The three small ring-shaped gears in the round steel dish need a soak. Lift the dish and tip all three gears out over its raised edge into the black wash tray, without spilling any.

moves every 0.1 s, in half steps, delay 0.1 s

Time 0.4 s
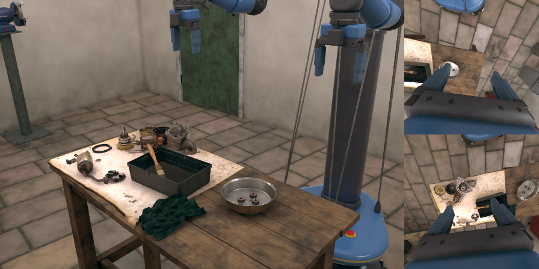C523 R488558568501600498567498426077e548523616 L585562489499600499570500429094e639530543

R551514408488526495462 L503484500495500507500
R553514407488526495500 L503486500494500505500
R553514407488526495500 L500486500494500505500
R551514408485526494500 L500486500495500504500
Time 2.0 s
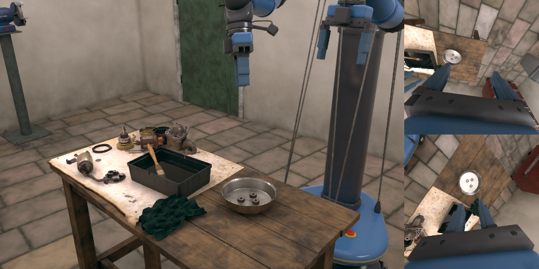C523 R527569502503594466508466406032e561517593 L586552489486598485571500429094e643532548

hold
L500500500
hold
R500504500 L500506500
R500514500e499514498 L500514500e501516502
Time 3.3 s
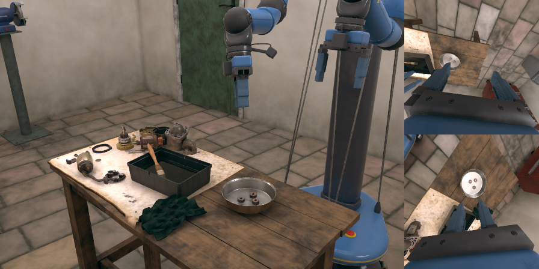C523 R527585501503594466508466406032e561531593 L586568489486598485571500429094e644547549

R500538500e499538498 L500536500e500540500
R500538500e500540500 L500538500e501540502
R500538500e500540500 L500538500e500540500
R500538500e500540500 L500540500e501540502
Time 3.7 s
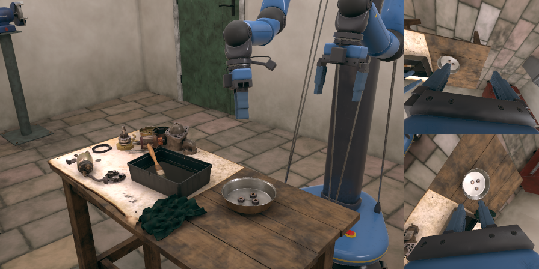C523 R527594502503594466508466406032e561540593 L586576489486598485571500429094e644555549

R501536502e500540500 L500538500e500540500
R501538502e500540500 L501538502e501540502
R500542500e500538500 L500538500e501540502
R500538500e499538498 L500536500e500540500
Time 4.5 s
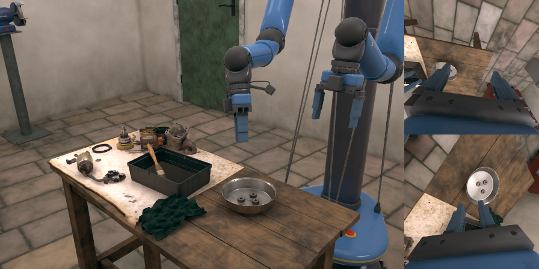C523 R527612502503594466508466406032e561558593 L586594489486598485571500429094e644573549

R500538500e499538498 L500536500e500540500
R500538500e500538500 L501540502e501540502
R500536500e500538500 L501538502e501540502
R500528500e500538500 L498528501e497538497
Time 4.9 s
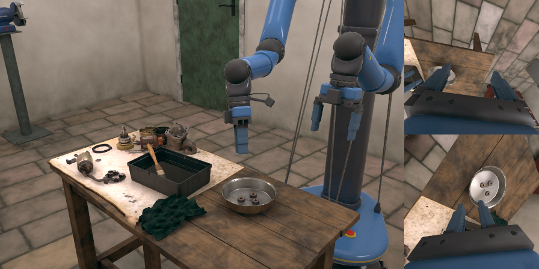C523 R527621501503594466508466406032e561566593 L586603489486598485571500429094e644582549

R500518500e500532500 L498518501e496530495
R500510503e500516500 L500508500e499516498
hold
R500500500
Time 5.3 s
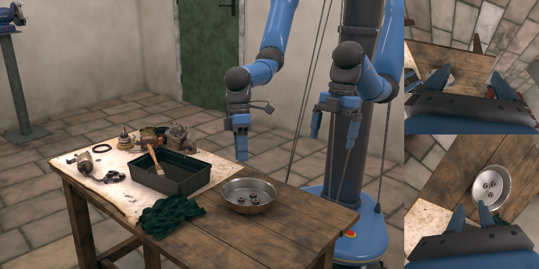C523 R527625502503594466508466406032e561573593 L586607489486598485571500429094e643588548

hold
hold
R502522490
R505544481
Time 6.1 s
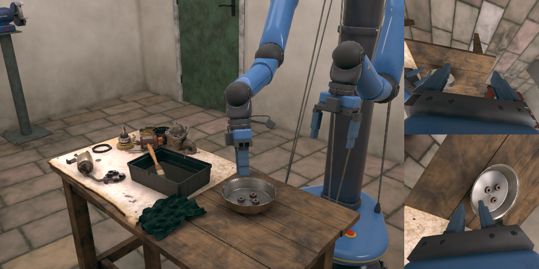C523 R527636497504594467508466406032e559568587 L586607489486598485571500429094e643588548

R502518493
R500508497
hold
hold
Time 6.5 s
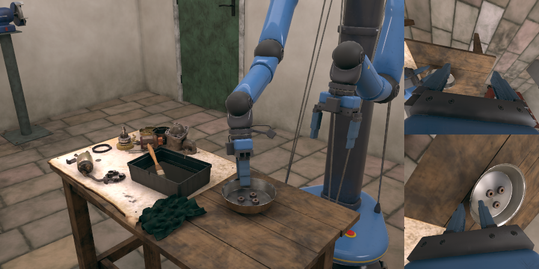C523 R528641495503594466508466406032e558564584 L586607489486598485571500429094e643588548

hold
R500500500500500500468
hold
hold
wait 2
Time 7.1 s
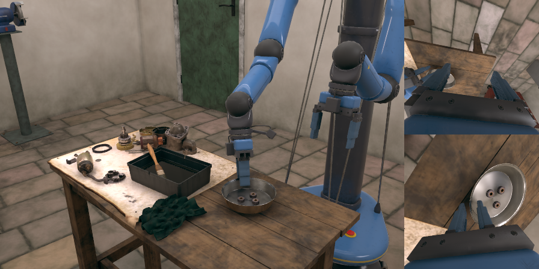C523 R527642494503594466508466406020e558564584 L586607489486598485571500429094e643588548

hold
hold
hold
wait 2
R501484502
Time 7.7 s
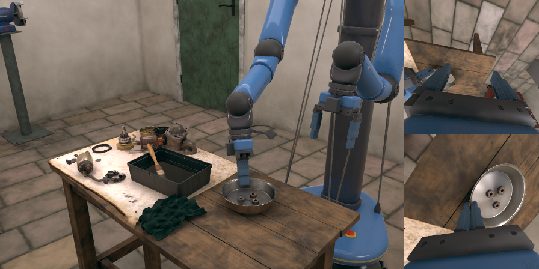C523 R528642494503594466508466406006e558564584 L586607489486598485571500429094e643588548

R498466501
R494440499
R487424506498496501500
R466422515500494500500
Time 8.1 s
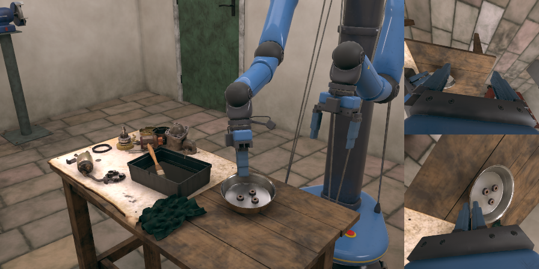C523 R527632495503594467508466406010e559566586 L586608489486598485571500429094e643588548

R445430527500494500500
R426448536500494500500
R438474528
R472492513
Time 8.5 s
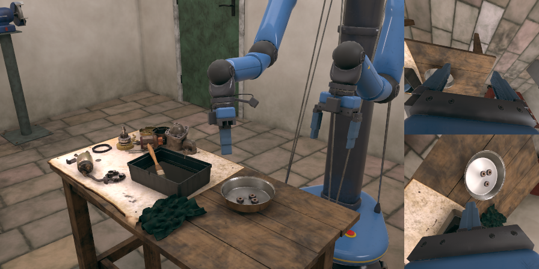C523 R513619501504594466513466407000e553566589 L586607489486598485571500429094e643588548

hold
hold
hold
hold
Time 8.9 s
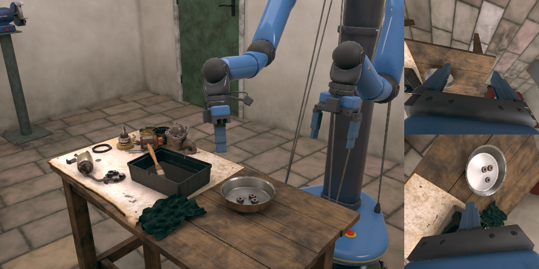C523 R512618501505594467513466407000e552565589 L586607489486598485571500429094e643588548

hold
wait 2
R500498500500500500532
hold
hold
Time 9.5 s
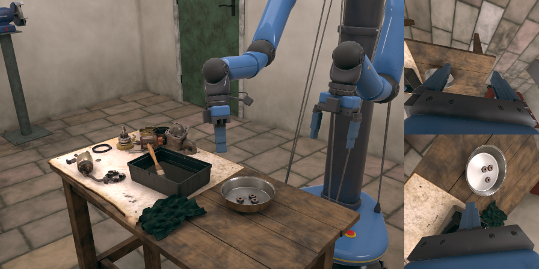C523 R512618501505594467513466407000e552565589 L586607489486598485571500429094e643588548

hold
hold
hold
R508502501
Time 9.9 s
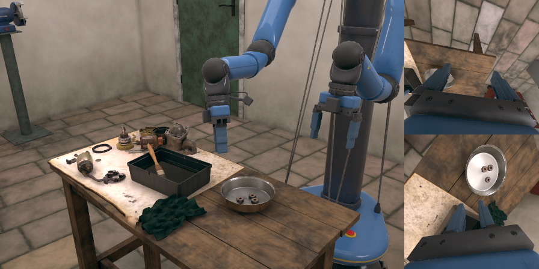C523 R512618501505594467513466407032e552565589 L586607489486598485571500429094e643588548

R528510503
R544518503500502500500
R551528499500504500500
R549538496500504500500
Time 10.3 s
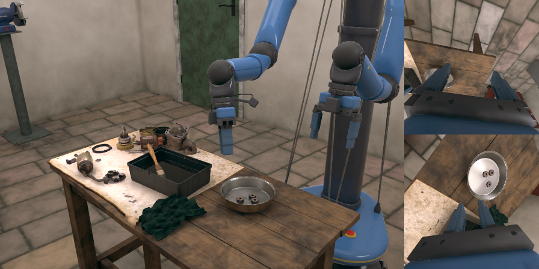C523 R517621502504594467512466407032e555568591 L586608489486598485571500429094e643588548

R538548492500504500500
R525554487498504501500
R516558482
R507554481499502498500
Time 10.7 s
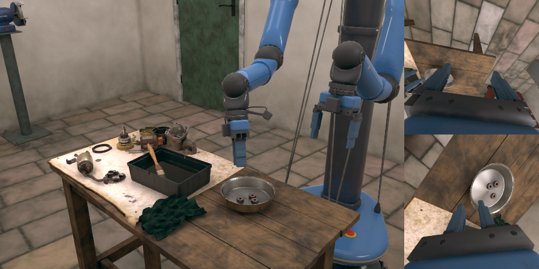C523 R526631500503594466509466406032e560571591 L586607489486598485571500429094e643588548

R503540485
R502524490
R502512496
R500506497
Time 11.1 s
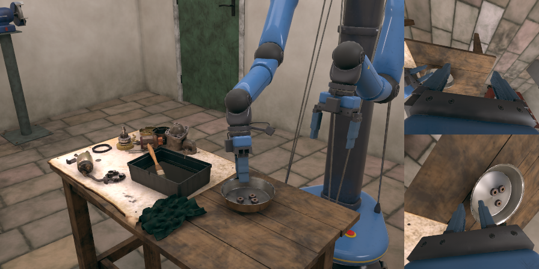C523 R527641497503594466508466406032e559567587 L586608489486598485571500429094e643588548

hold
hold
R500500500501500502468
hold
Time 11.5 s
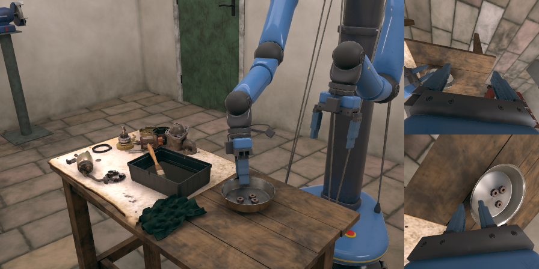C523 R527641496503594466508466406032e559567586 L586607489486598485571500429094e643588548

hold
hold
hold
hold
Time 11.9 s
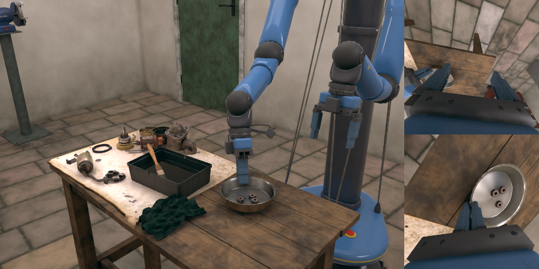C523 R527641496503594466508466406006e559566586 L586608489486598485571500429094e643588548

hold
hold
R501484502
R498464501
R494440499497498500500
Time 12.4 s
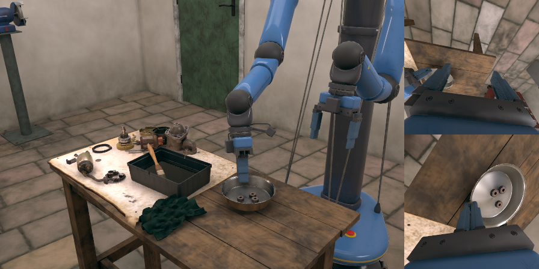C523 R527639497503594467508467406006e559567586 L586608489486598485571500429094e643588548

R488424505
R467418514497496500500
R444422523497494500500
R425442531497494500500
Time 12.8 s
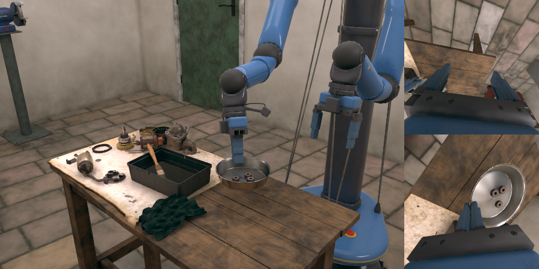C523 R522624499504594467511466406006e558568589 L586607489486598485571500429094e643588548

R410460538498494501500
R402474542502494512500
R401480543506494523500
R399482545508494532500
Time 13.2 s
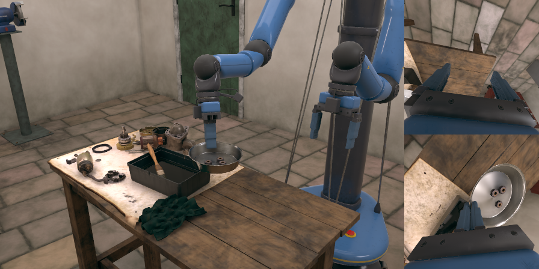C523 R502616507500595469517469407006e549565590 L586608489486598485571500429094e643588548

R398484546508494535500
R398484546510494534500
R398486546510494534500
R398486546510494534500
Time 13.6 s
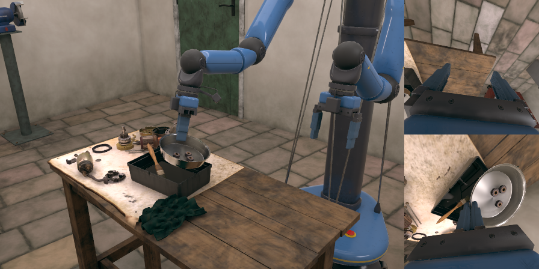C523 R479613517477594476528482406006e544564592 L586608489486598485571500429094e643588548

R404486544510494534500
R418486536509496529500
R439486527506496523500
R466490515503498513500
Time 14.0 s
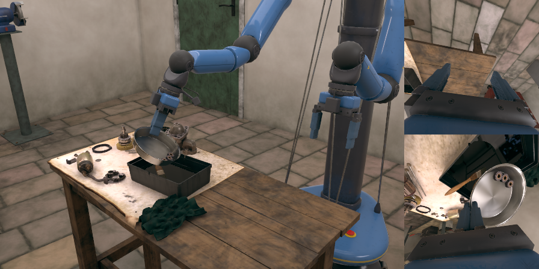C523 R459611525457588482534497406006e539562594 L586608489486598485571500429094e643588548

R490494503
R500496500498500501500
R502496499
hold
hold
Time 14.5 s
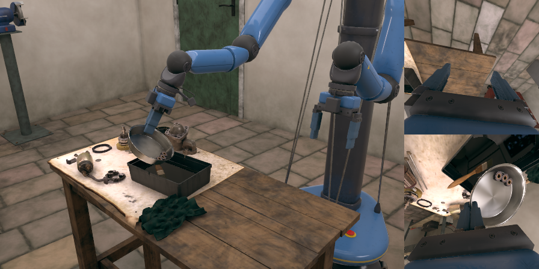C523 R456611526454587483535500406006e538561594 L586608489486598485571500429094e643588548

R503496500497500500500
hold
hold
hold
R506490498502500512500
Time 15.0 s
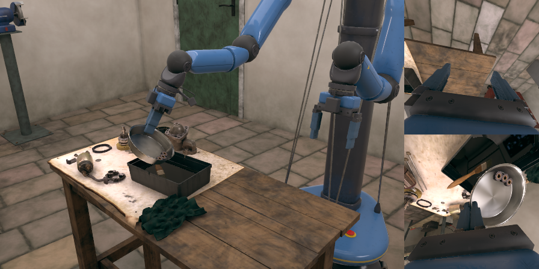C523 R456611526454587482535499406006e539562594 L586608489486598485571500429094e643588548

R510484497504500523500
R517482496507500530500
R519480495508500535500
R523482494508500535500
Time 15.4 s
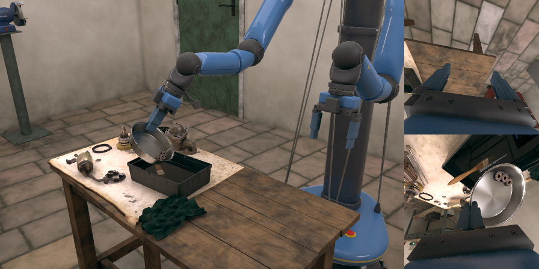C523 R458609526442580485534508406006e544566595 L586608489486598485571500429094e643588548

R525486492508500535500
R525488492511500535500
R525488492510500534500
R526490494508498532500
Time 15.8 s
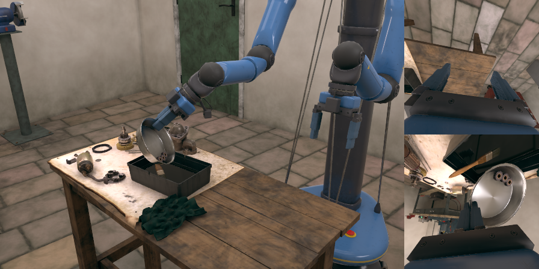C523 R463606524422562491529524407006e554572596 L586608489486598485571500429094e643588548

R526490494507498530500
R523490494506500529500
R523492494506500526500
R525494492508500525500
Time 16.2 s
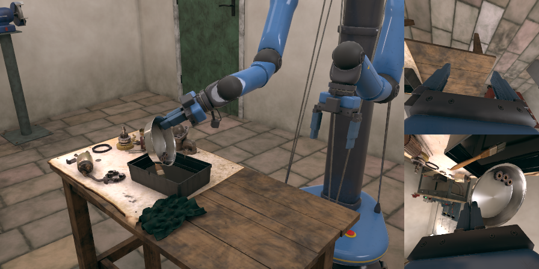C523 R468604523410542494523535409006e560575597 L586608489486598485571500429094e643588548

R525492492507500528500
R525490492507500528500
R525490495506500526500
R525492495506500526500
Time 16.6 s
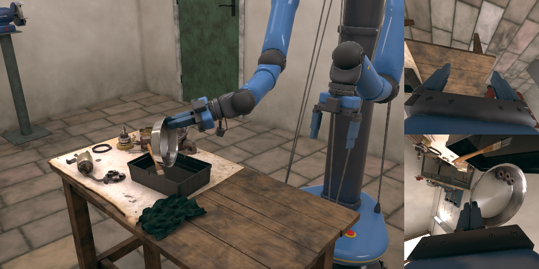C523 R473603521403523496515545412006e564575595 L586608489486598485571500429094e643588548

R526494494506500526500
R521494493505500522500
R516496494504500517500
hold
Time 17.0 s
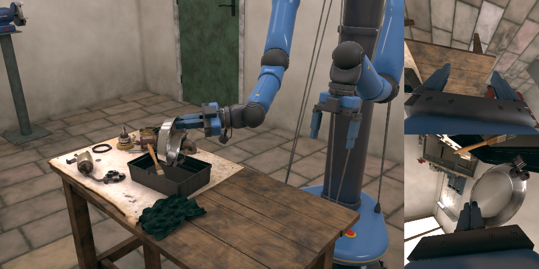C523 R479602520400505496506551414006e566574593 L586608489486598485571500429094e643588548

R503498500500500503500
hold
R501498502500500503500
hold
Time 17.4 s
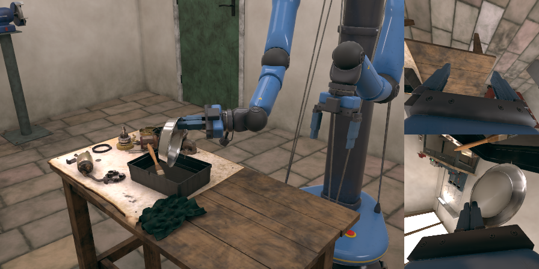C523 R480602520400501496504552415006e566573592 L586608489486598485571500429094e643588548

hold
hold
hold
R507494496495500494500
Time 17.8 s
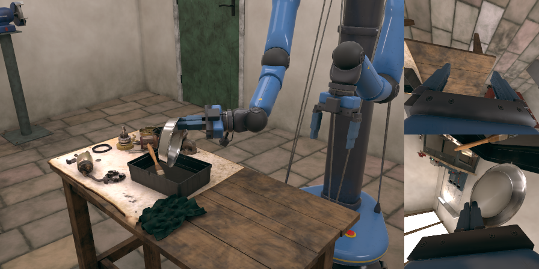C523 R480602520400501496503553415006e566573592 L586608489486598485571500429094e643588548

R516490492492502484500
R524488488488502476500
R530492486487502472500
R534496485486502470500
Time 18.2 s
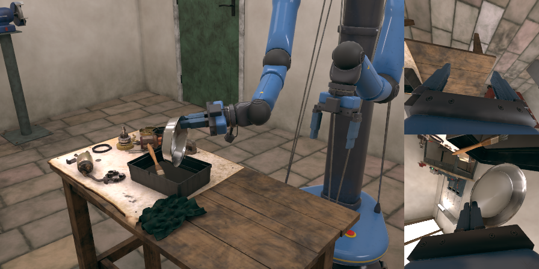C523 R483601518401513497509548412006e568575593 L586608489486598485571500429094e643588548

R534498482486502470500
R534502482486502470500
R536504481486504470500
R536508481487504469500
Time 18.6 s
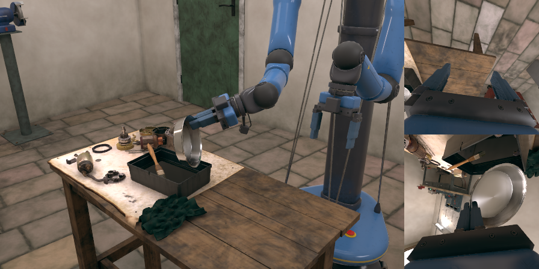C523 R491601514407537496518536408006e570575593 L586608489486598485571500429094e643588548

R536510481487502469500
R536512481486502470500
R536512481486502470500
R536514481484502469500
